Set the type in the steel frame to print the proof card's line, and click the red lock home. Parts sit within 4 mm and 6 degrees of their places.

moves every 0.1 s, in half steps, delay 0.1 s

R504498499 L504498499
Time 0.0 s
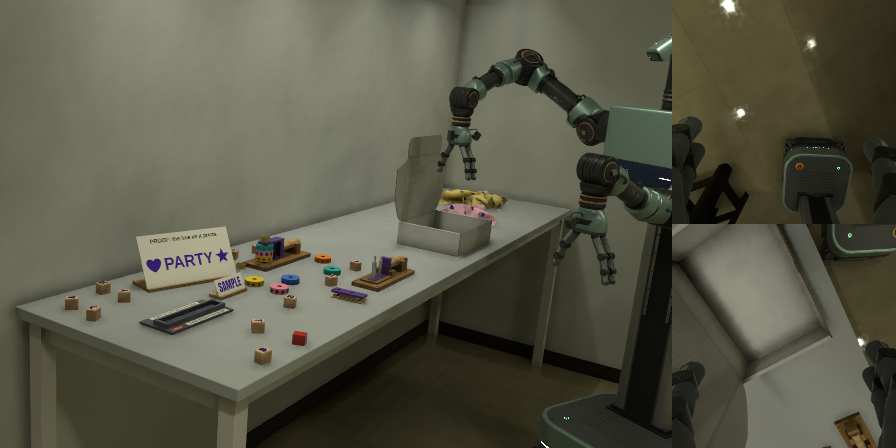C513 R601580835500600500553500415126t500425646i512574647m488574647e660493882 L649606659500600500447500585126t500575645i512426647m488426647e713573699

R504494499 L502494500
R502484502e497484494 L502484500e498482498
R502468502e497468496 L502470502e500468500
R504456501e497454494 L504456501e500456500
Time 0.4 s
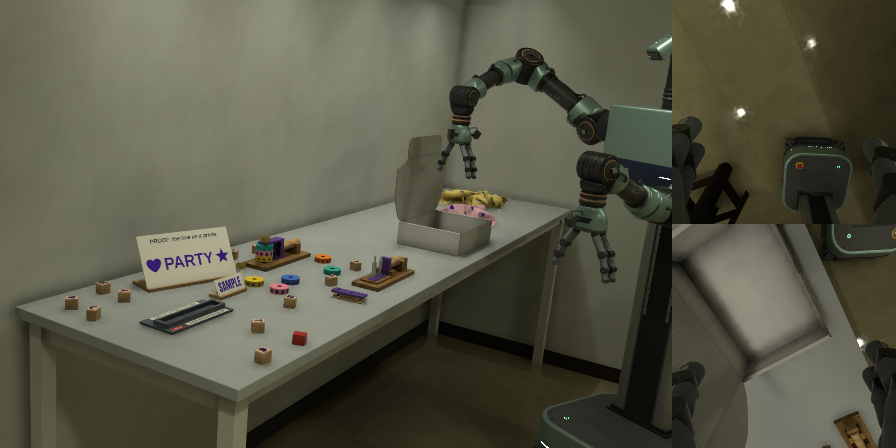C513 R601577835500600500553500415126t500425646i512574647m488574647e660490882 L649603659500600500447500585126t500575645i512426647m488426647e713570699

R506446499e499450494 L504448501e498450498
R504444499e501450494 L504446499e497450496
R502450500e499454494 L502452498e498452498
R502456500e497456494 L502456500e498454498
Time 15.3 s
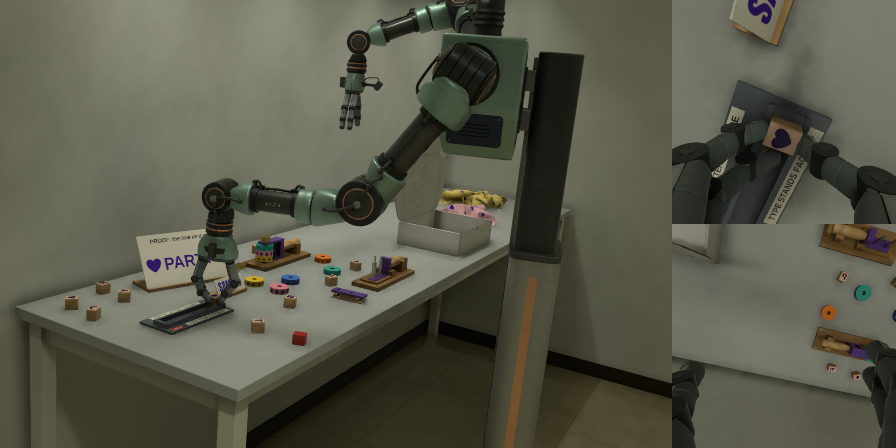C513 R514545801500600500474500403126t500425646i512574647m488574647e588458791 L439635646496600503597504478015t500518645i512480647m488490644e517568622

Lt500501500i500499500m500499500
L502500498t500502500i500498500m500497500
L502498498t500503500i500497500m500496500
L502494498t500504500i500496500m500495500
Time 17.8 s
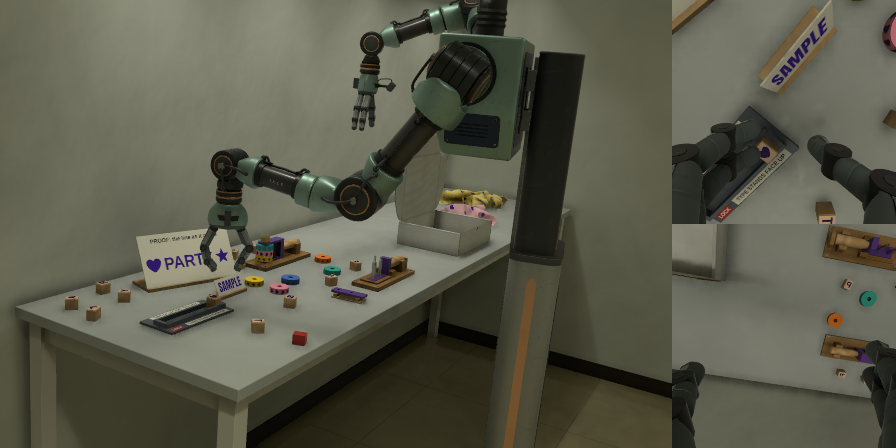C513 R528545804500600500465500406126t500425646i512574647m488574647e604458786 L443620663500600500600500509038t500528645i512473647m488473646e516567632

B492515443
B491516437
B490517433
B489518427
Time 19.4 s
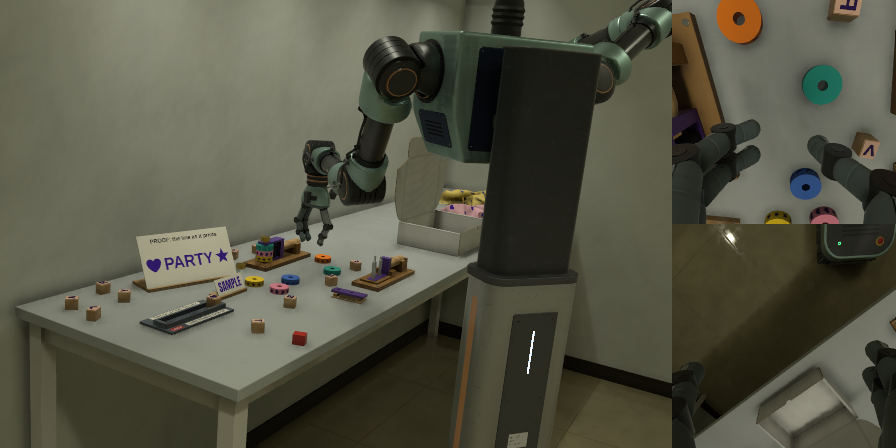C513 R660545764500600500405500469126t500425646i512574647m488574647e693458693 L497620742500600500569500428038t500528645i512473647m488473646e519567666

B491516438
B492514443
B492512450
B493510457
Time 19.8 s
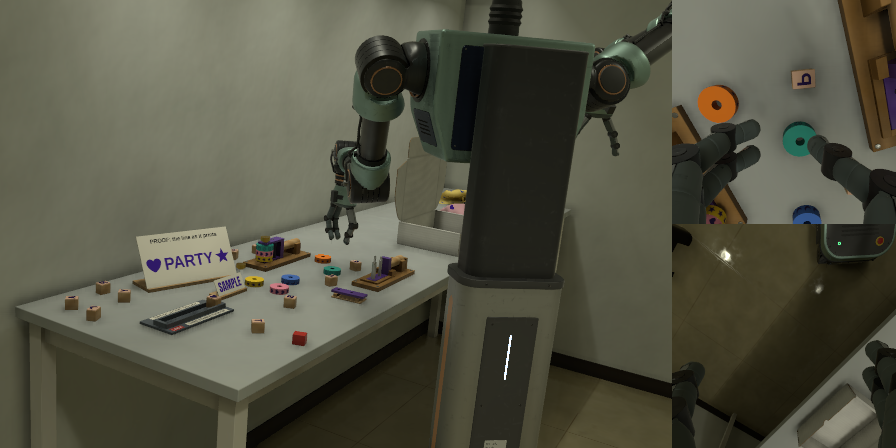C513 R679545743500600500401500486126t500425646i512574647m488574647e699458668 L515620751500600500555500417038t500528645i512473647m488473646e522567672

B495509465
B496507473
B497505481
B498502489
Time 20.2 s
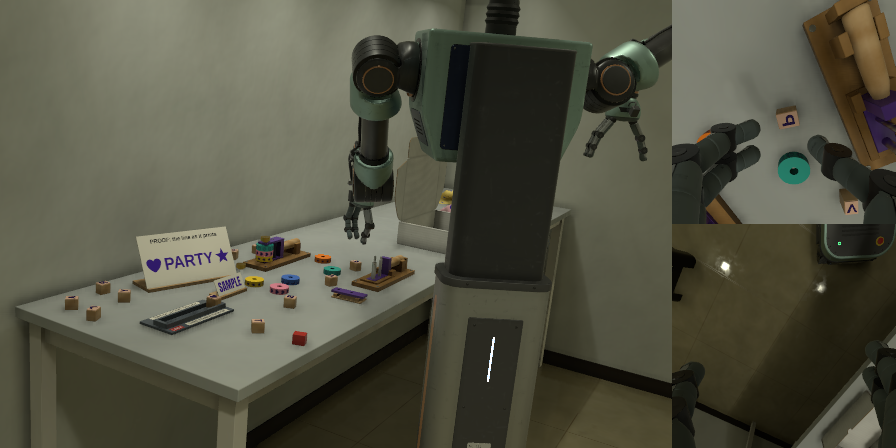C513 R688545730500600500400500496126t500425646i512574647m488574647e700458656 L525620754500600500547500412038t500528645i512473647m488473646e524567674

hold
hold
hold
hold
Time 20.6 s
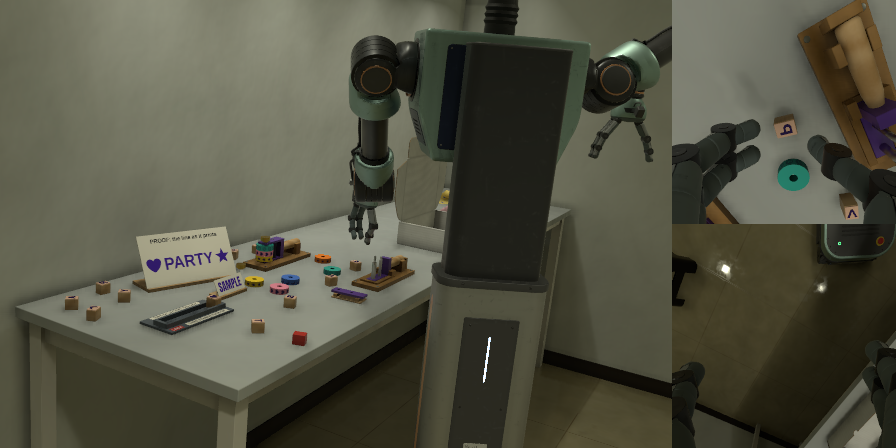C513 R689545729500600500400500497126t500425646i512574647m488574647e700458655 L527620754500600500546500411038t500528645i512473647m488473646e525567675

hold
L495498495
L495502495
L493512493
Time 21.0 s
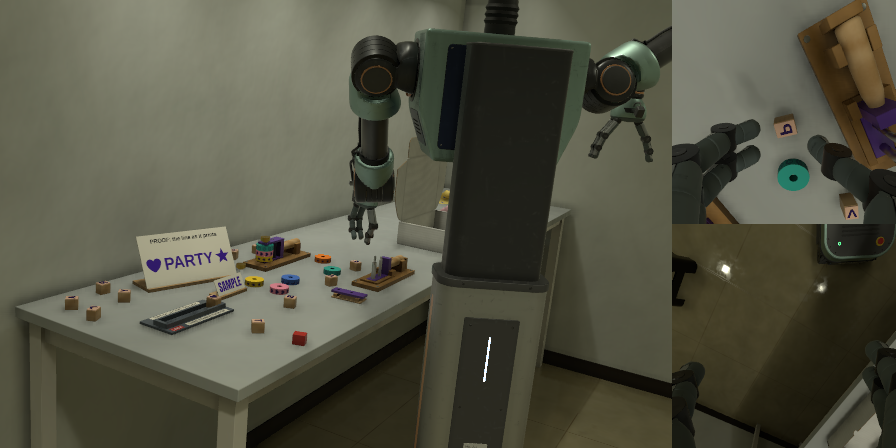C513 R689545729500600500400500497126t500425646i512574647m488574647e700458654 L526620754500600500546500411038t500528645i512473647m488473646e525567674

L490526492500498500500
L490544492
L491556494
L495558495
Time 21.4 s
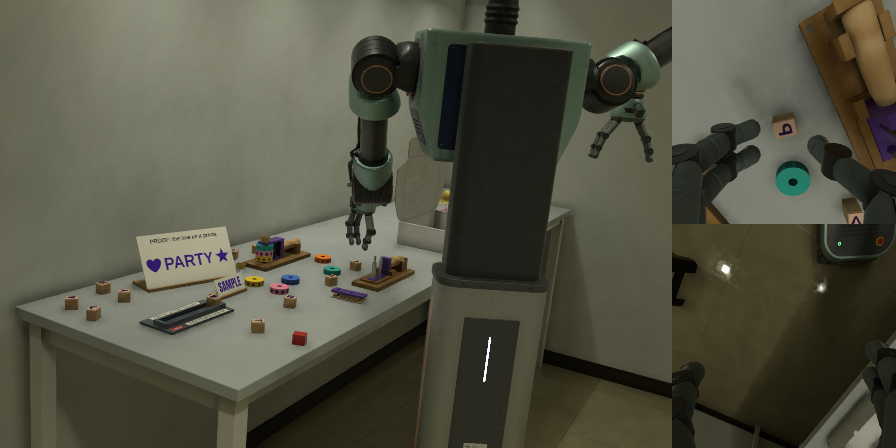C513 R689545729500600500400500497126t500425646i512574647m488574647e700458654 L525627753500600500546500411038t500528645i512473647m488473646e523568673

L498550498t500496500i500505499m500503500
L500532498t500489500i500512499m500511500
L500514498t500492500i500508500m500508501
L500506498t500497499i500503500m500502500
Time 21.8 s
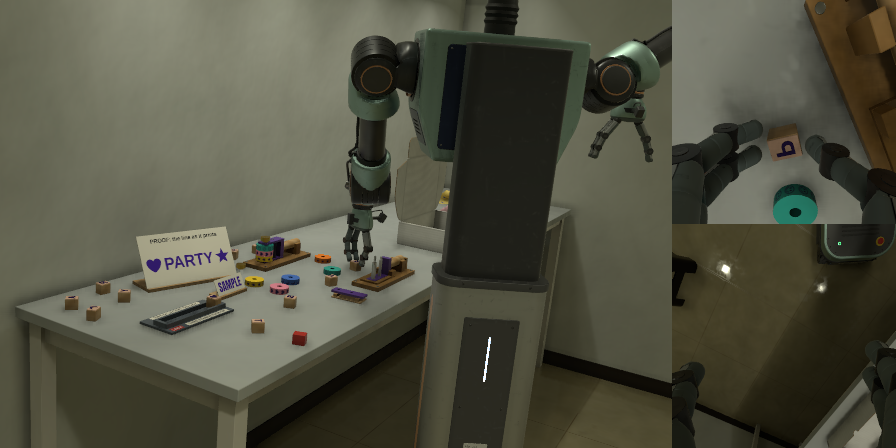C513 R689545729500600500400500497126t500425646i512574647m488574647e700458654 L524636753500600500546500411026t500522646i512479646m488478646e523568673

Lt500494498i500505499m500504499
L498500498t500491496i500507497m500508497
Lt500491497i500507498
Lt500492498i500505499m500509498
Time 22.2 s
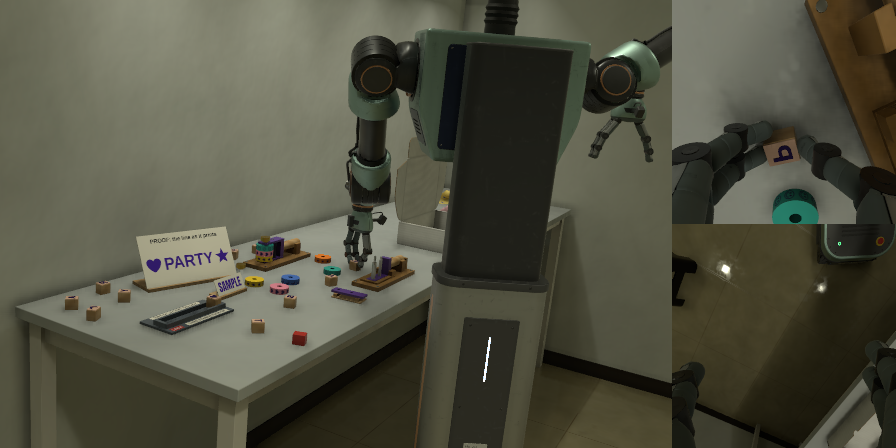C513 R689545729500600500400500497126t500425646i512574647m488574647e700458654 L524637753500600500546500411018t500518644i512486645m488480646e523568673

Lt500493498m500509497
L498496498m500510497
L498484498t500493498i500502500m500511497
L497468496500504500500
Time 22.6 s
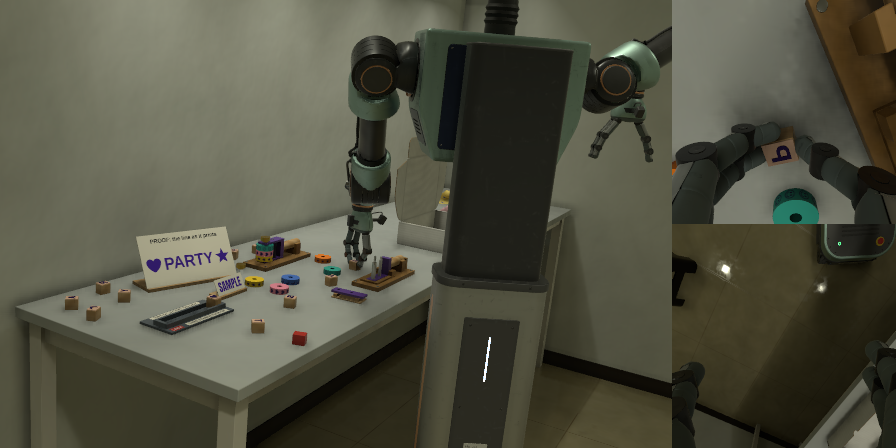C513 R689545729500600500400500497126t500425646i512574647m488574647e700458654 L524636753500600500546500411016t500517644i512489645m488479647e523568673

L493440485500522500500
L484420470502544500500
L473432452502570502500
L462458436501590504500t500492498m500512497
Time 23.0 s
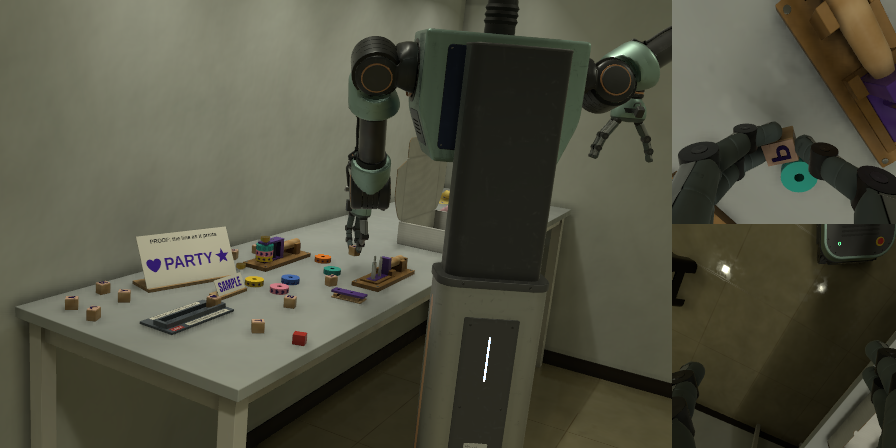C513 R689545729500600500400500497126t500425646i512574647m488574647e700458654 L521623747500600502518502402015t500517645i512490644m488479647e522572667

L455482425501598506500
L455496421501600506500
L455500421499600506500t500492497i500501499m500514496
L453500421500600508500
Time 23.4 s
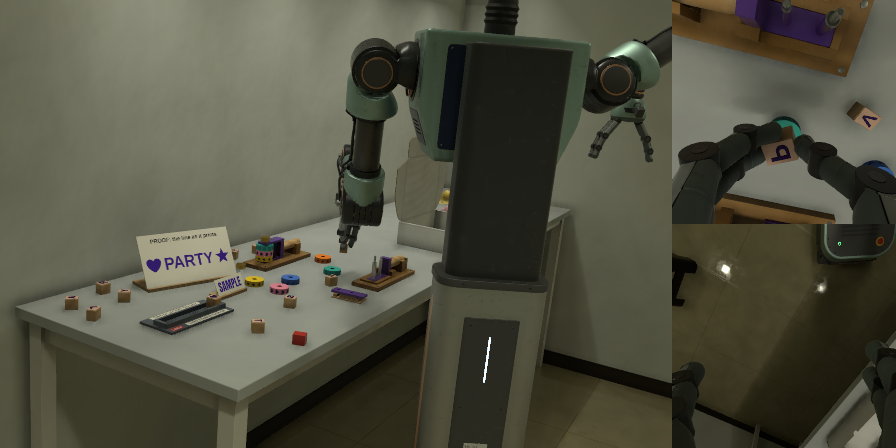C513 R689545729500600500400500497126t500425646i512574647m488574647e700458655 L512620731497600504448502415015t500516645i512491644m488479647e516578651

L453500421500600508500
L455500421498600509500
L455500421498602511500
L455500421498600511500
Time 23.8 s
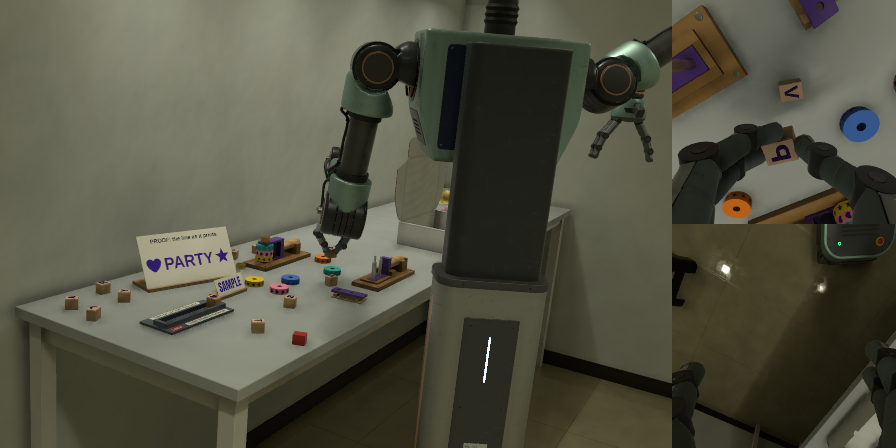C513 R689545729500600500400500497126t500425646i512574647m488574647e700458655 L502620715494600507404497472014t500516645i512491644m488479647e504580633

L452500419496602511500
L452500419494602511500
L455502421496600511500
L455504421496600513500
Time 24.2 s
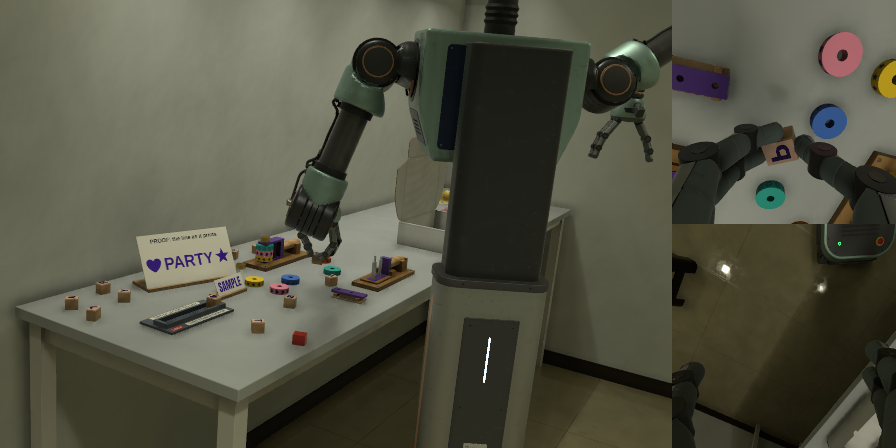C513 R689545729500600500400500497126t500425646i512574647m488574647e700458655 L493621698492599510411489545014t500516645i512491644m488479647e485573615

L460512430494594513500
L467522443494586511500
L477522462495560507500
L486516478497536505500
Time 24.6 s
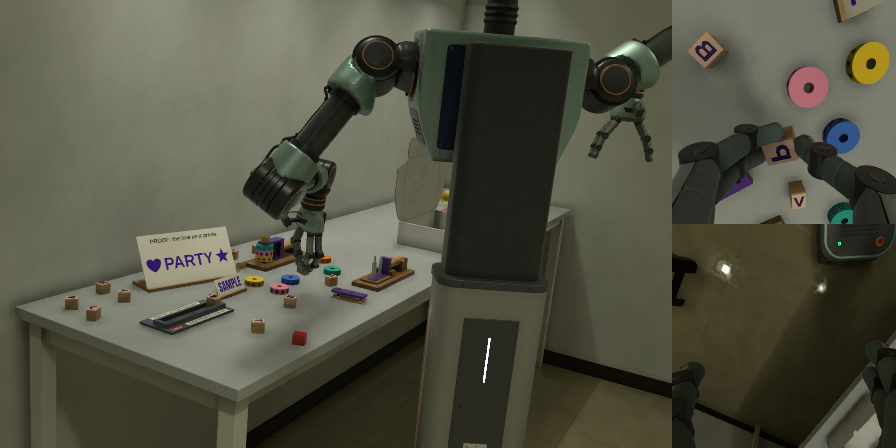C513 R689545728500600500400500497126t500425646i512574647m488574647e700458655 L486625686491599511453485587014t500516645i512491644m488479647e470561603

L494508491498516502500
hold
hold
hold
B499504504
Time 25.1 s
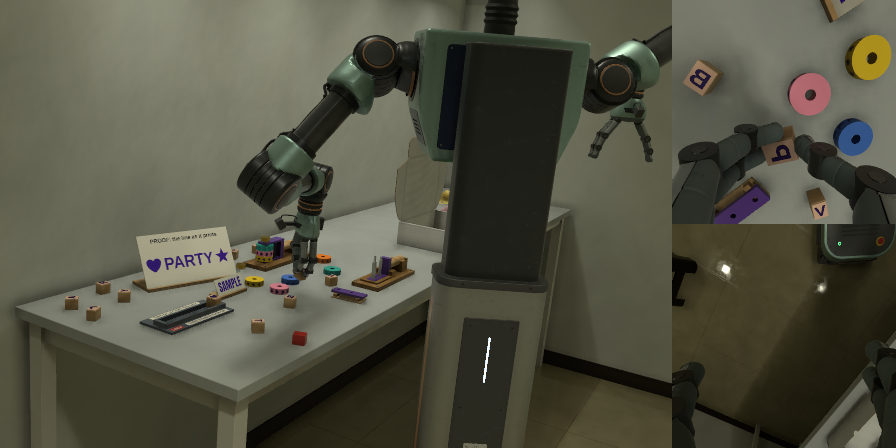C513 R689545729500600500400500497126t500425646i512574647m488574647e700458655 L485626685490599511459486590014t500516645i512491644m488479647e469560603

B496515516
B492530532
B487543547
B484551556
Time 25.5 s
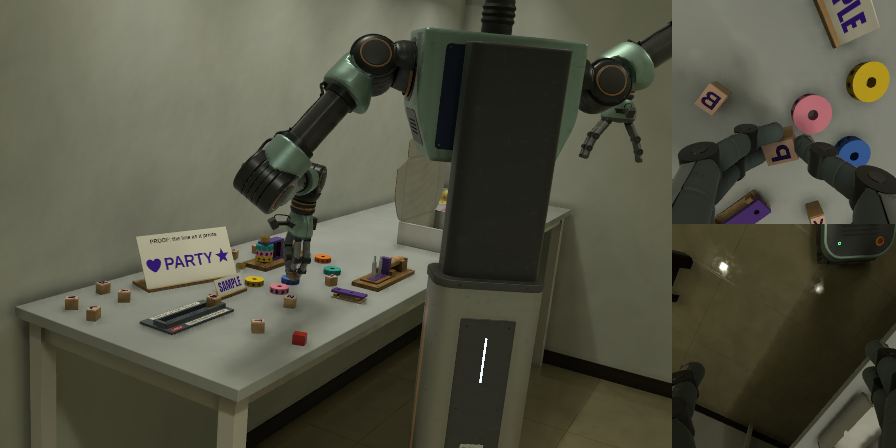C513 R676546733499600500400499491126t500425646i512574647m488574647e685458661 L474625677489599511454485587014t500516645i512491644m488479647e459559590

B483555560
B484552557
B487544549
B491530534
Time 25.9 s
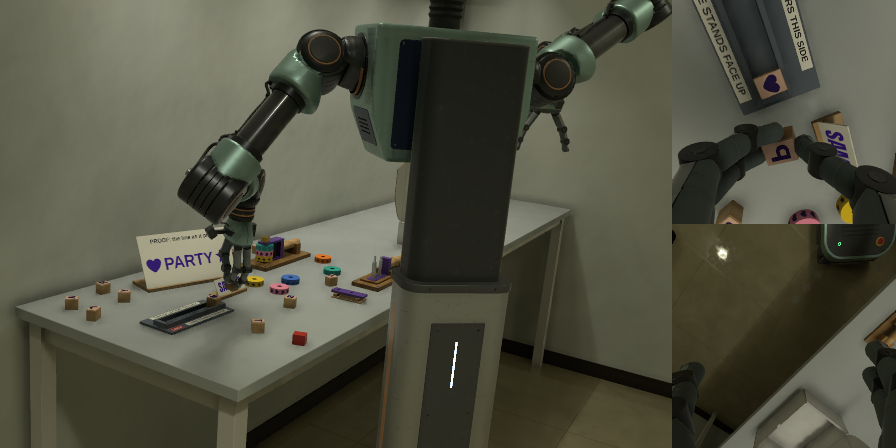C513 R628544739501600500403501474126t500425646i512574647m488574647e654458671 L440626649489599509439486578014t500516645i512491644m488479647e443560563

L511494504 B496514517
hold
hold
hold
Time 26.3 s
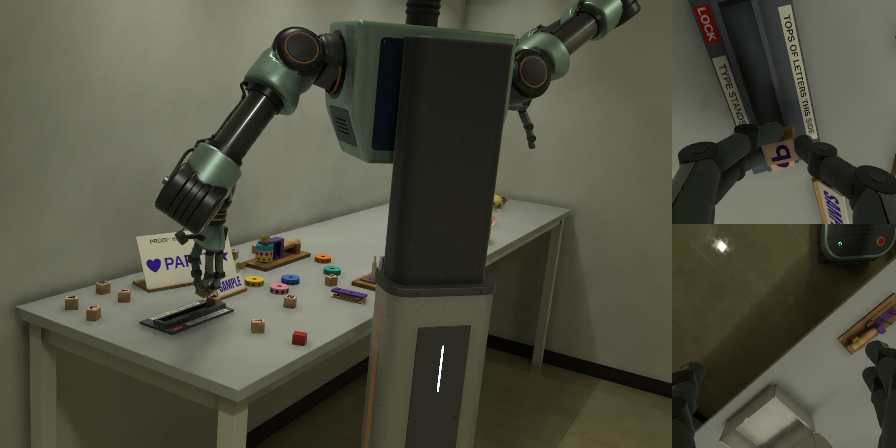C513 R618545740500600500405500470126t500425646i512574647m488574647e649458672 L434626642488599508436486575014t500516645i512491644m488479647e442560558

hold
hold
hold
hold
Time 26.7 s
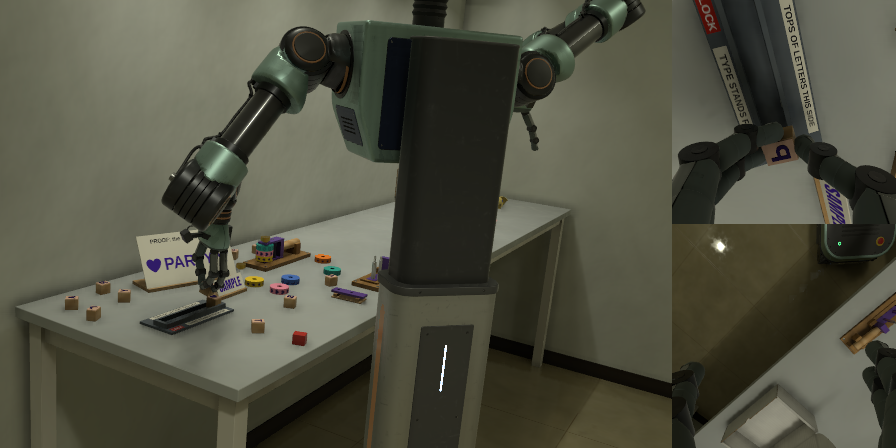C513 R618545740500600500405500469126t500425646i512574647m488574647e649458672 L434626642488599508436486575014t500516645i512491644m488479647e442560558

hold
hold
hold
L501506496500502500500
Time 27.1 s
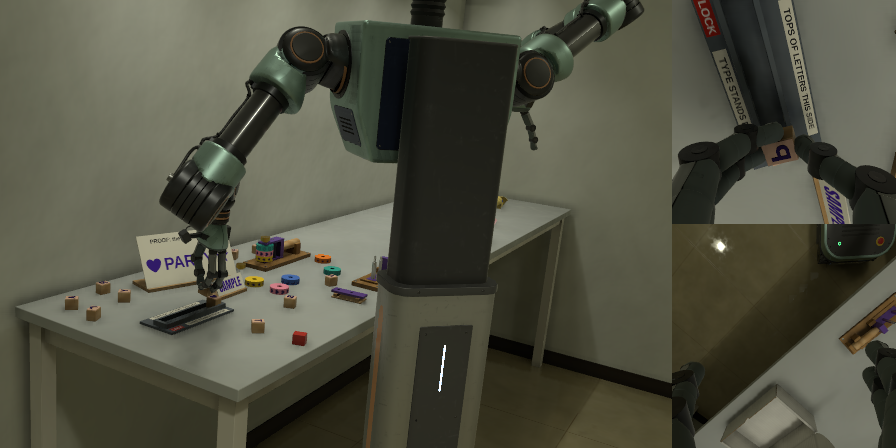C513 R618545740500600500405500470126t500425646i512574647m488574647e649458672 L434626642487599508436486575014t500516645i512491644m488479647e442560558

L503514493500504498500
L503522495
L504524497
L502522498
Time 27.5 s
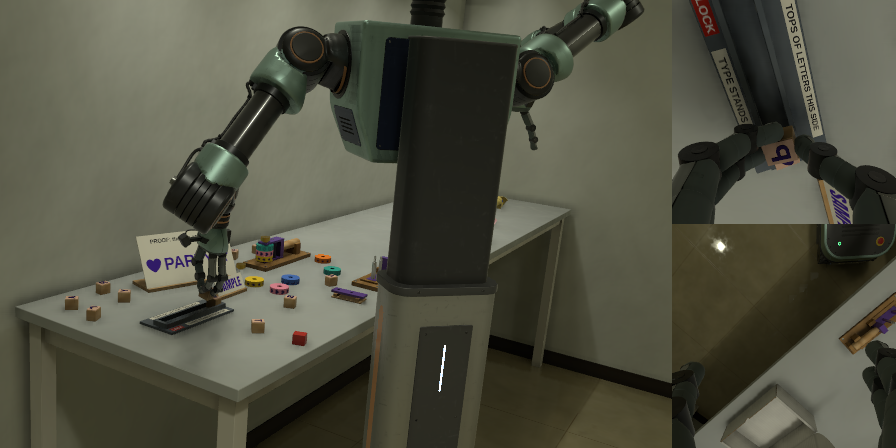C513 R618545740500600500405500470126t500425646i512574647m488574647e649458672 L435629641489599508437487576014t500516645i512491644m488479647e446562558

L502518498
L503512495
L503508495
L500508500494500489500
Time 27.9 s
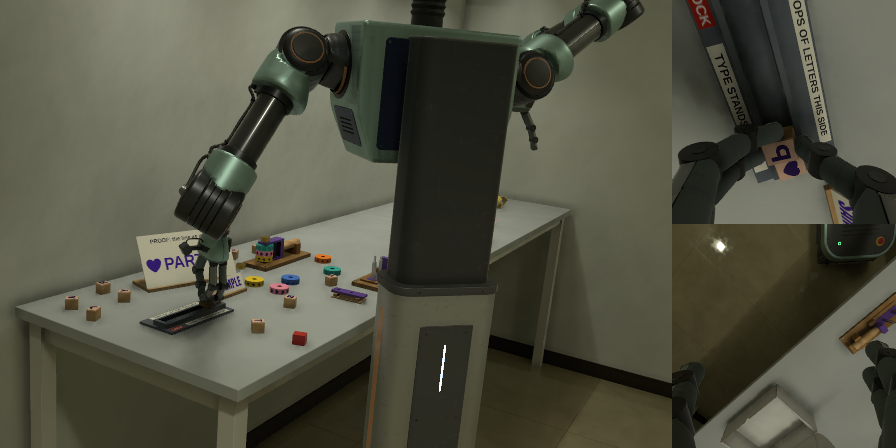C513 R618545740500600500405500470126t500425646i512574647m488574647e649458672 L435633641488599508437486576014t500517645i512491644m488479647e448564558

L497510507488500480500
L496508509485500476500
L498504509488500480500
L499500504494500489500
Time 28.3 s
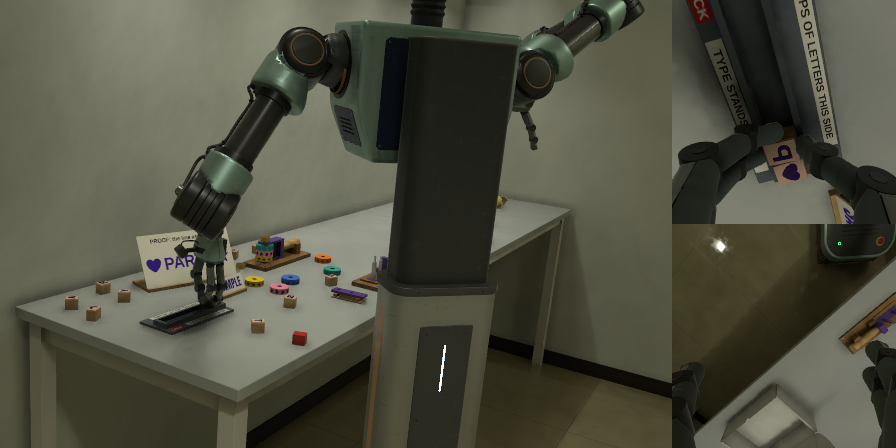C513 R618545740500600500405500470126t500425646i512574647m488574647e649458672 L435635643502600500436501577015t500517645i512491644m488480647e444565565

hold
hold
hold
hold
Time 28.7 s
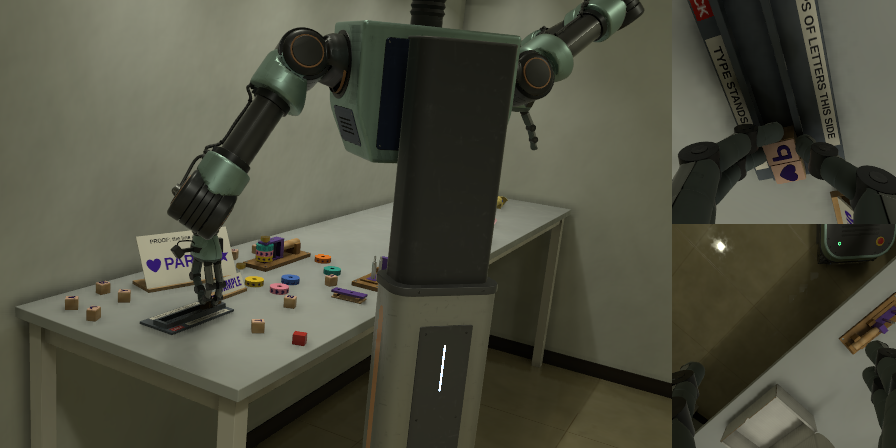C513 R618545740500600500405500470126t500425646i512574647m488574647e649458672 L435635643505600498436504577014t500517645i512491644m488480647e443566566

hold
L500498502
L500500502
hold
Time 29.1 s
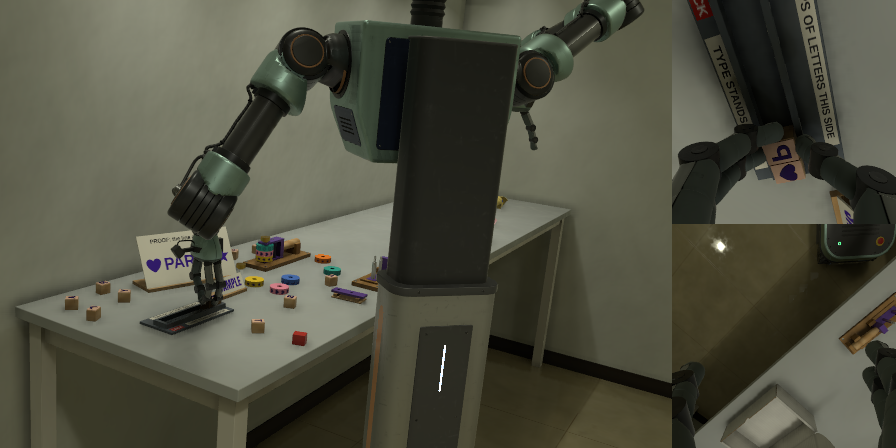C513 R618545740500600500405500470126t500425646i512574647m488574647e649458672 L435635643505600498436504577014t500517645i512491644m488480647e444566566

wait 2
Lt500496499m500507498
Lt500501500m500501500
Lt500502500i500498500m500499500
Lt500503500i500497500m500498500
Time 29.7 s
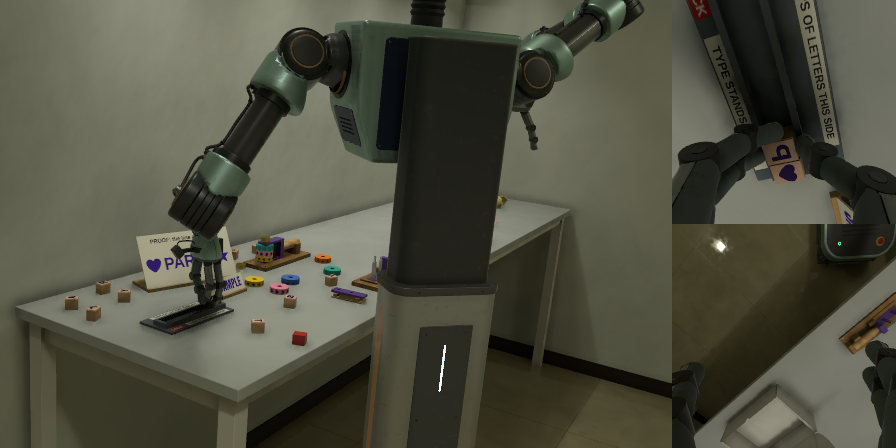C513 R618545740500600500405500470126t500425646i512574647m488574647e649458672 L435635643505600498436504577016t500518645i512491644m488478648e444566566

L500496500t500504500i500495501m500497500
L500490498t500508500i500488501m500493499
L500478498t500508500i500483502
L497466496500498500500i500486502m500497499
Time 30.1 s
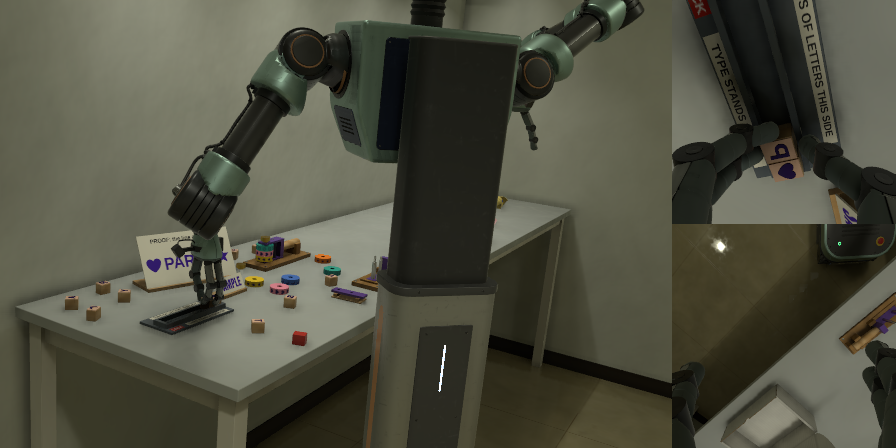C513 R618545740500600500405500470126t500425646i512574647m488574647e649458672 L435634644505600499436504577028t500524645i512483644m488474647e442565566

L480444493500492500500i500493501m500500499
L456430492498482500500i500498501
L424448488498472500500m500501500
L395474483500464502500
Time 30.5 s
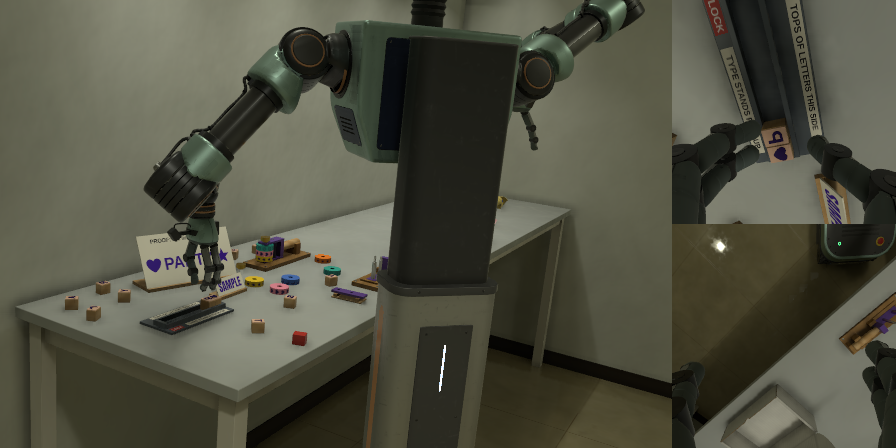C513 R618545740500600500405500470126t500425646i512574647m488574647e649458672 L429622643504600498430504571038t500528645i512473646m488472646e424549565

L376490480500460502500
L372496479500458502500
L368496480501458504500
L372496481501460504500
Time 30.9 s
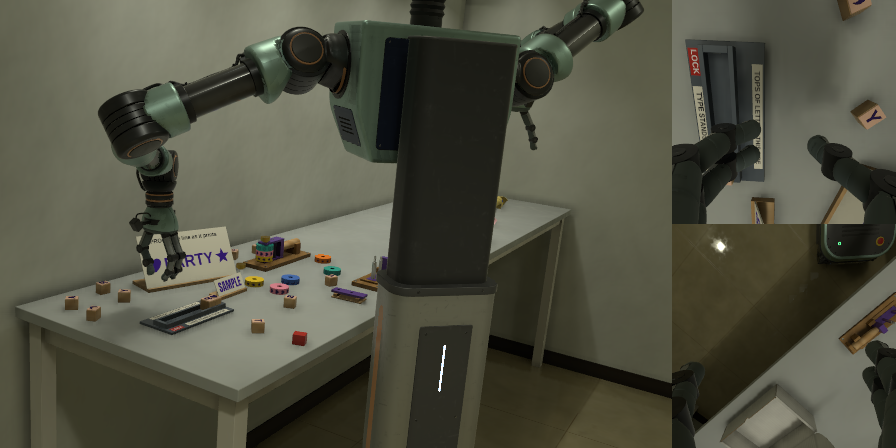C513 R618545740500600500405500470126t500425646i512574647m488574647e649458672 L403620639503600499412503547038t500528645i512473646m488473647e410527568

L370498480499460504500
L372502479501460504500
L384514479501460504500
L405524483500464502500
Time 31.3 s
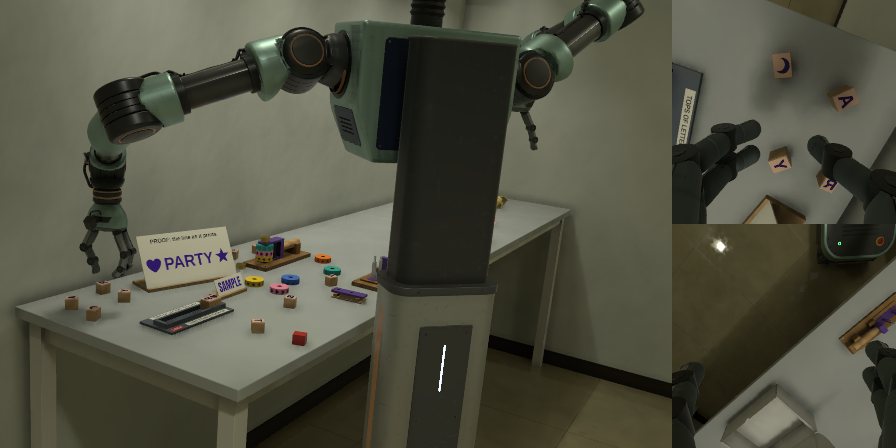C513 R618545740500600500405500470126t500425646i512574647m488574647e649458672 L375621635501600500402501519038t500528645i512473646m488473647e410532572

L441524489500476502500
L468516494498486502500
L489508498498494502500
hold
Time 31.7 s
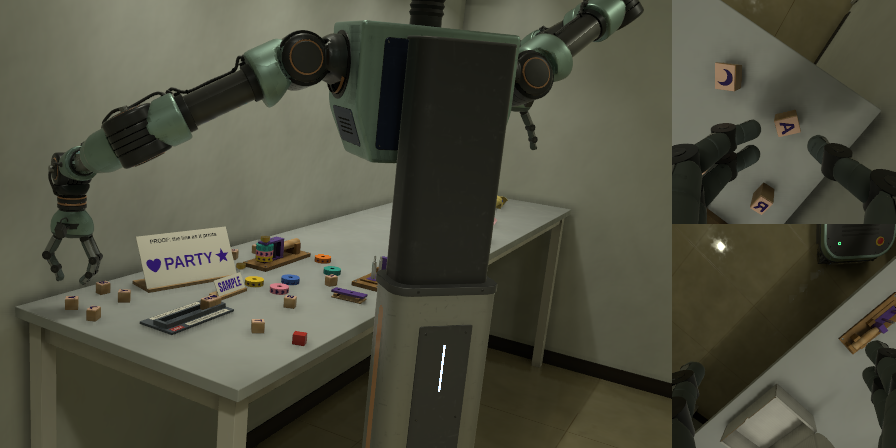C513 R618545740500600500405500470126t500425646i512574647m488574647e649458672 L363625634501600500400501503038t500528645i512473646m488473647e413540577

hold
hold
L502498498
hold
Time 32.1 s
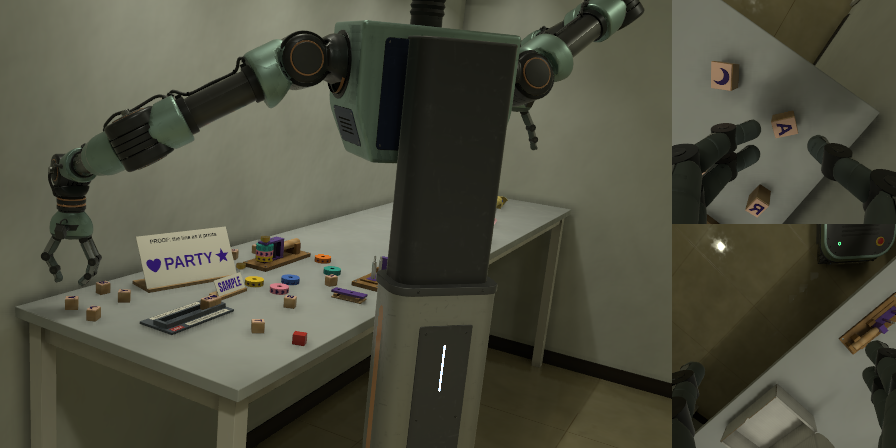C513 R618545740500600500405500470126t500425646i512574647m488574647e649458672 L363625633500600500400500503038t500528645i512473646m488473647e413540577

L502500498
L502506498500502500500
L501516496
L501528496500502500500
L501538496
